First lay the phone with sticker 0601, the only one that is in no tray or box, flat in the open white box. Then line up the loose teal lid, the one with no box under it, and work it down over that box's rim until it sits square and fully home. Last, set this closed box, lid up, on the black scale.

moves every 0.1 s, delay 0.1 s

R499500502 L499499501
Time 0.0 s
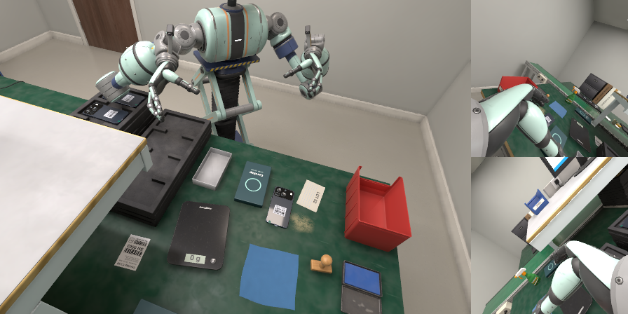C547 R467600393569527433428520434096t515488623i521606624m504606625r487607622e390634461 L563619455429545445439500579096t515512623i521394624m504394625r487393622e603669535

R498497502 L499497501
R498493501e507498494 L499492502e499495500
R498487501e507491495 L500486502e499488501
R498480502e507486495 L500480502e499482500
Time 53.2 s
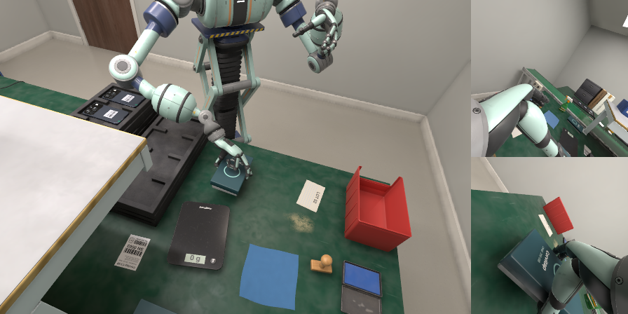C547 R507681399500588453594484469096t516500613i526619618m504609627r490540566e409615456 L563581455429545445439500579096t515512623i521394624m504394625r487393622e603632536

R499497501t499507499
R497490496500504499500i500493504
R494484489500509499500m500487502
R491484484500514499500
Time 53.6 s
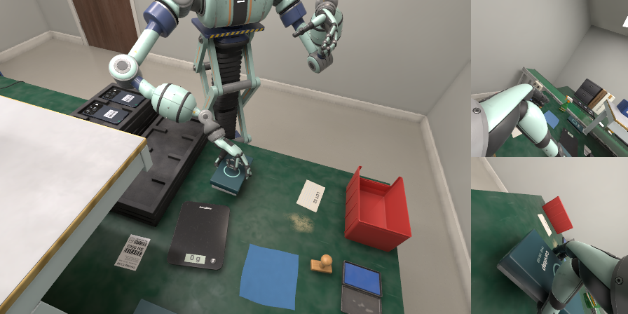C547 R507679398498588453592483465096t516500613i526618619m504608627r490540566e409614455 L563581455429545445439500579096t515512623i521394624m504394625r487393622e603632536

R490488480500517499500i500492504
R490493479501518498500
R490496479501518498500m500486502e520506492
R489497479500518498500t499507499e521506492
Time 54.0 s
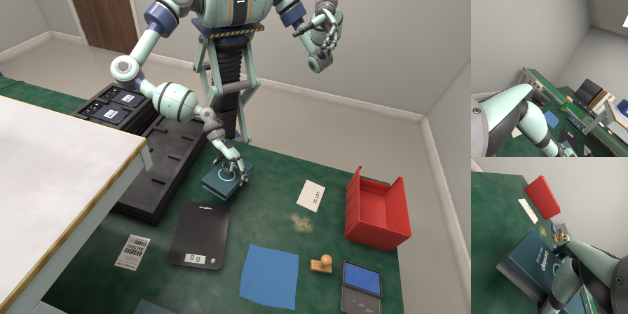C547 R503675388489589456580482443096t516500613i526619618m504608627r490540566e412616454 L563581455429545445439500579096t515512623i521394624m504394625r487393622e603632536

R489497478500518499500
R490498479500517499500
R490497478500518498500
R489497478500518498500i499492504m501486502
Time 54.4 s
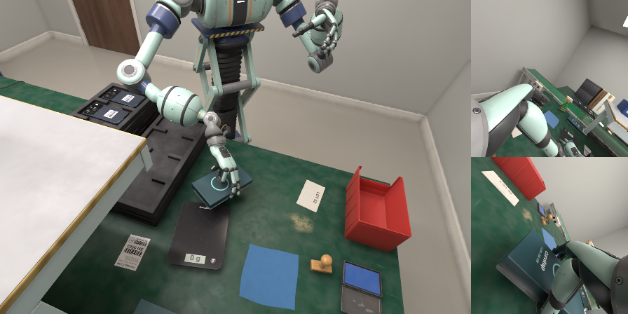C547 R498675378479590462561481423096t516500614i526618619m504608627r490540566e419618453 L563581455429545445439500579096t515512623i521394624m504394625r487393622e603632536

R489497479499518498500
R489498479499518498500
R490498479499517499500
R489497478499517499500
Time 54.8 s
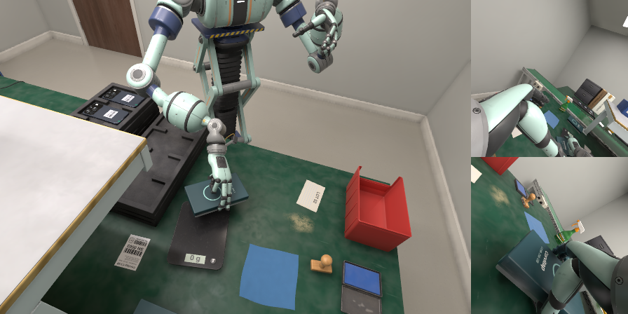C547 R493675367472591469537480409096t516500614i526618619m504608627r490540566e428620451 L563581455429545445439500579096t515512623i521394624m504394625r487393622e603632536

R489497479499518498500t499507499
R489498478499518498500i499493504
R489500479499517498500
R488503479499516499500t499508498
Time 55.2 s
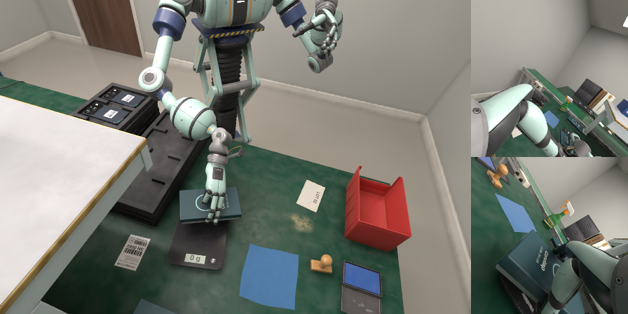C547 R489676357468592477511479403096t517500614i526618619m504607628r490540566e440620448 L563581455429545445439500579096t515512623i521394624m504394625r487393622e603632536

R489506481499514499500
R491509487499511499500m500486501
R493510493499506499500
R495505499499502500500
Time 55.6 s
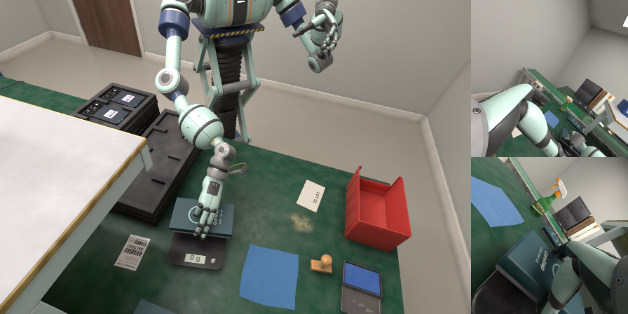C547 R485680348465592484491479403096t517500614i526618619m504607628r490540566e454618447 L563581455429545445439500579096t515512623i521394624m504394625r487393622e603632536

hold
hold
Ri499493503
Rm501486502
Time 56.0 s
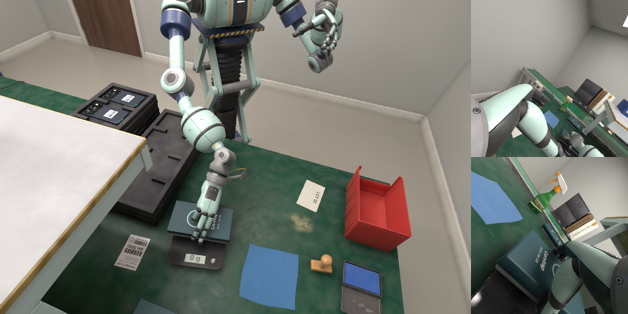C547 R484681348465592483490479403096t517500614i526618619m504607627r490540566e454618447 L563581455429545445439500579096t515512623i521394624m504394625r487393622e603632536

R499497504
R498499505500500498500
R498500505500499497500i499495502m501485501
R497502505500499497500m501484501
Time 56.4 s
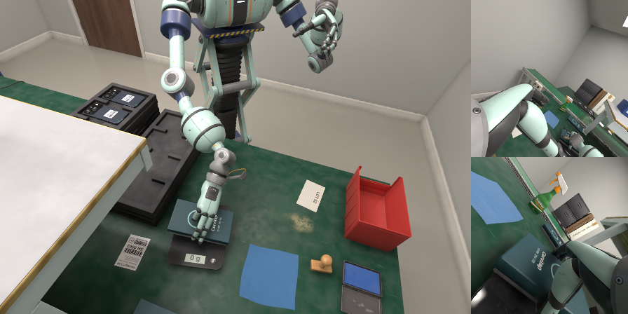C547 R485682348467593483490479403096t517500614i525616619m504607628r490540566e454619447 L563581455429545445439500579096t515512623i521394624m504394625r487393622e603632536

R498502505499499497500
R498501505
R498500505i499495503
R499500505
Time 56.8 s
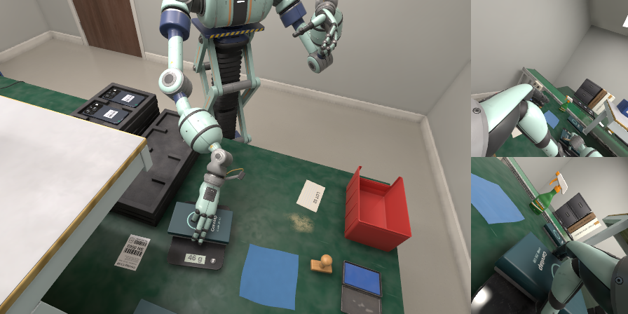C547 R484684348470594482491479403096t517500614i524616619m504607628r490540566e453620448 L563581455429545445439500579096t515512623i521394624m504394625r487393622e603632536

R499501505
R499501505t498507499m500483502
R499500505500500500500i500496502
hold
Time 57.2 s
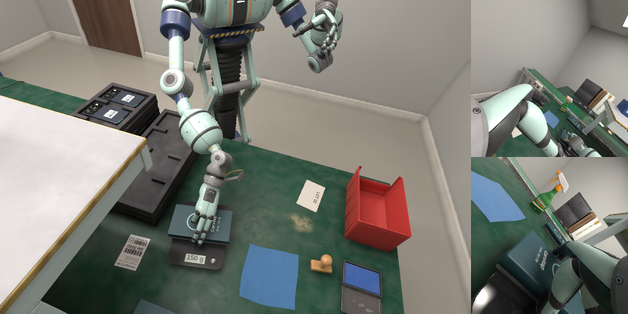C547 R484686348470594482491479403096t517501613i524617619m504608627r490540566e454620448 L563581455429545445439500579096t515512623i521394624m504394625r487393622e603632536

Rm500482502
hold
Ri500496502m500481502
Rt500501500i501506496m500508498
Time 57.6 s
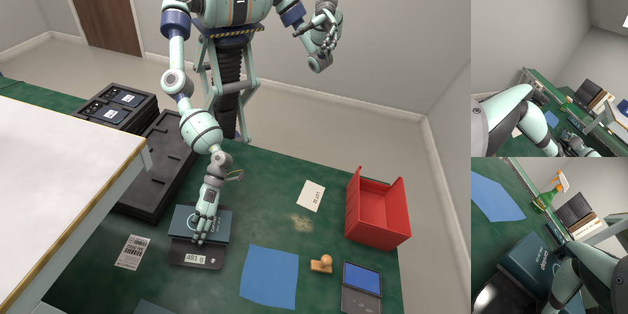C547 R485686348470594483491479403096t516501613i523618619m504608627r490540566e454620448 L563581455429545445439500579096t515512623i521394624m504394625r487393622e603632536

Ri502505497m500513496
Ri504505497m501513495
Ri503506496m501513494
Ri501506496m500513494
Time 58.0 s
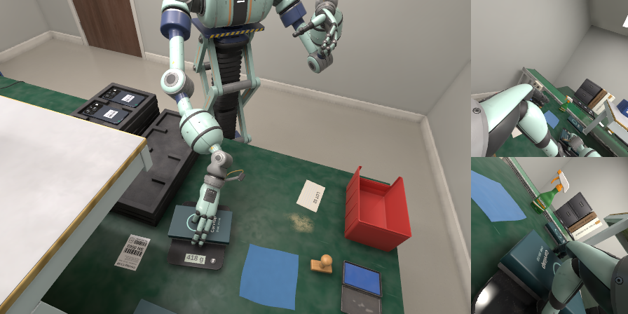C547 R485686348470594483491479403096t516501613i526623615m504622623r490540566e454620448 L563581455429545445439500579096t515512623i521394624m504394625r487393622e603632536

Ri500506496m500513493
Ri499505496m500511493
Ri500504496m500508495
Ri500505496m500505497
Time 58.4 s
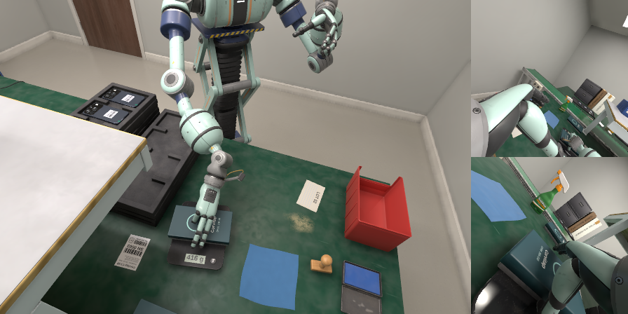C547 R485686348470594483491479403096t516501613i526630611m504638614r490540566e454620448 L563581455429545445439500579096t515512623i521394624m504394625r487393622e603632536

Rm500504498
Ri500504496m500504498
Ri500504496m500504498
Ri501504496m500504497
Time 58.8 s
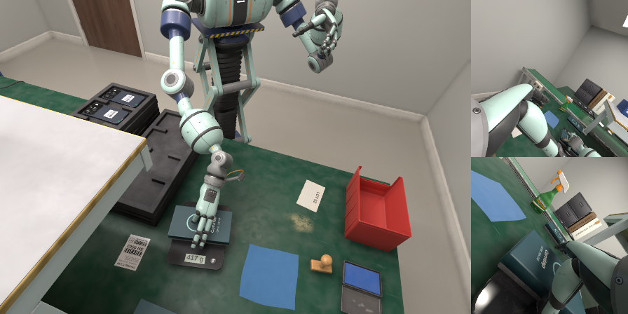C547 R485686348470594483491479403096t516501613i526633608m504645611r490540566e454620448 L563581455429545445439500579096t515512623i521394624m504394625r487393622e603632536

Rm500505495
R499497508i501504496m500505495
R499495512i500504496
R499489511500500499500i500504496
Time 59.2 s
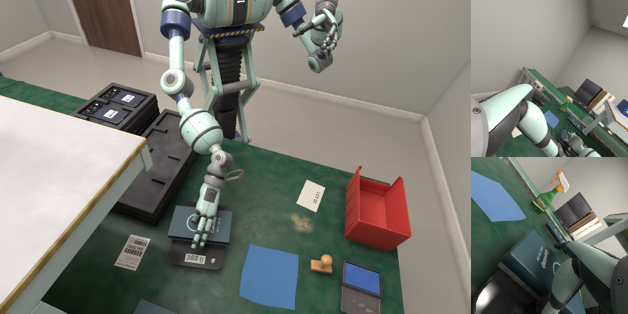C547 R485686349469594483491479403096t516501613i527636605m504651605r490540566e451621449 L563581455429545445439500579096t515512623i521394624m504394625r487393622e603632536

R499480509i500504496m500501499e501492496
R500473507i500504495m500501498e500489494
R499467505t500499500i500504495m500501498
R498466508i500504495m500501498
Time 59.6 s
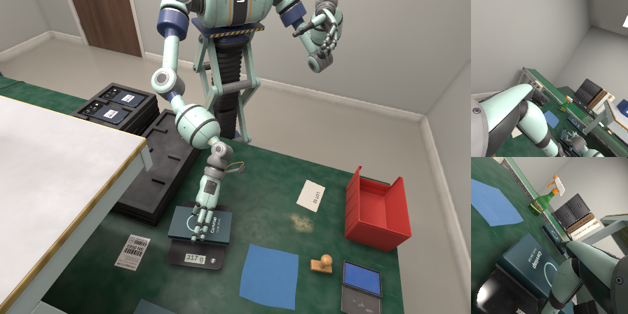C547 R485677352470594482491479403096t516502613i527640601m504652604r490540566e443619447 L563581455429545445439500579096t515512623i521394624m504394625r487393622e603632536

R498465512m500501499
R496468520i500504495
R495471527i500504495
R495475530
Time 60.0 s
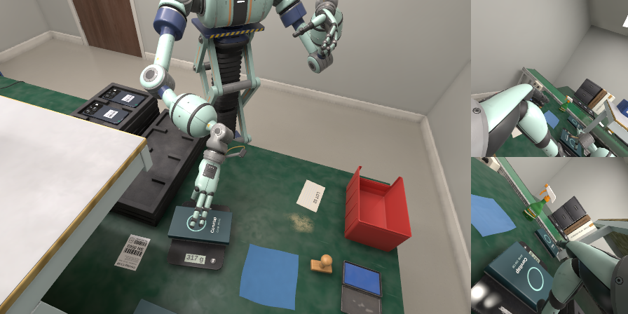C547 R483662358470594482491479403096t516501613i527643598m504653602r490540566e433617447 L563581455429545445439500579096t515512623i521394624m504394625r487393622e603632536

R495478529i500503495e490496500
R496483523i500502497
R497489515
R498495508i500503496
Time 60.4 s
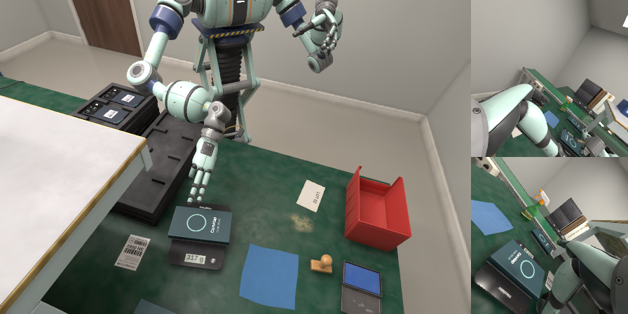C547 R481654368470594482491479403096t516501613i527644596m504653602r490540566e425615449 L563581455429545445439500579096t515512623i521394624m504394625r487393622e603632536

R499498504
R499499502i500502497
Ri500500499
hold
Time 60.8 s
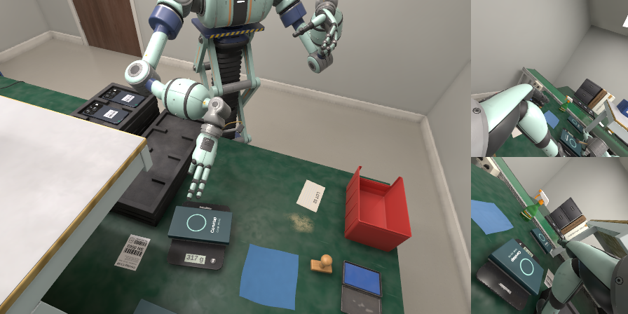C547 R481653370470594483491479403096t516501613i527645595m504653602r490540566e425615449 L563581455429545445439500579096t515512623i521394624m504394625r487393622e603632536

Ri500502497
Ri501503496
hold
hold
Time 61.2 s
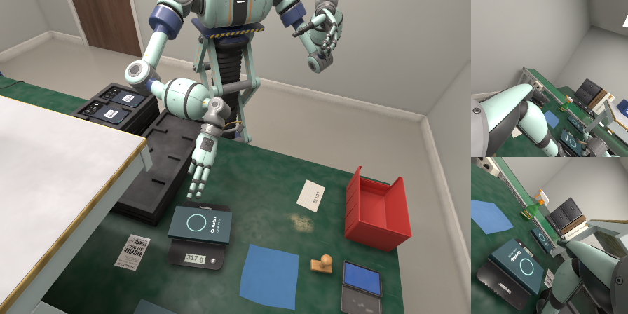C547 R481653370470594483491479403096t516501613i527645595m504653602r490540566e425615449 L563581455429545445439500579096t515512623i521394624m504394625r487393622e603632536

Ri500501498
hold
hold
Ri500503496
hold
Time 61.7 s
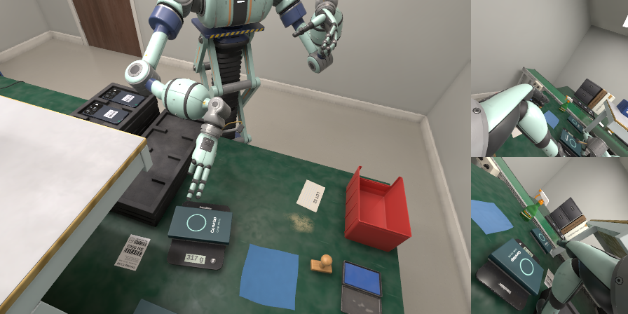C547 R481653370470594483491479403096t516501613i527644597m504653602r490540566e425615449 L563581455429545445439500579096t515512623i521394624m504394625r487393622e603632536

Ri500502497
hold
hold
hold
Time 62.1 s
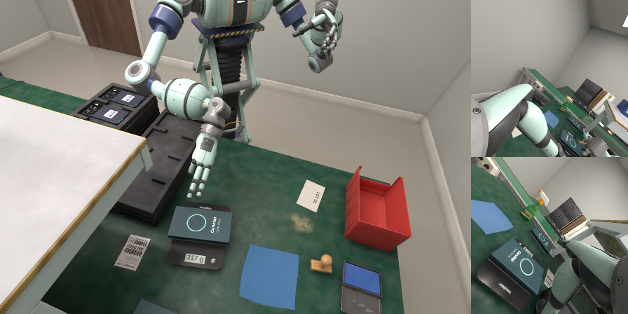C547 R481653370470594483491479403096t516501613i527645595m504653602r490540566e425615449 L563581455429545445439500579096t515512623i521394624m504394625r487393622e603632536

done
